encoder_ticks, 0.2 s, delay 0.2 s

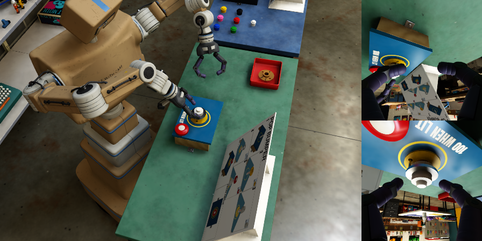R joints 116 -6 -93 81 -59 1 40, 448 119 121, 36 46 -81, -80 60 -1, 57, tips 0 -38 146, 0 36 147. L joints 146 63 -116 129 -65 14 37, 401 283 143, 44 -30 -85, 56 83 0, 45, tips 0 31 130, 0 -30 131. Torso joints 401. Base. Camera 1039 -562 1215, -43 44 -79, 75 66 -4
3372,1976,988,2971,1371,2059,2505,57,0,-38,146,0,36,147,3712,2763,729,3521,1314,2207,2473,45,0,31,130,0,-30,131,401,0,0,2048

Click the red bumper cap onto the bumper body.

3359,2151,994,3154,1397,2080,2439,65,0,-41,146,0,40,146,3712,2763,729,3521,1314,2207,2472,45,0,31,131,0,-31,131,401,0,0,2048
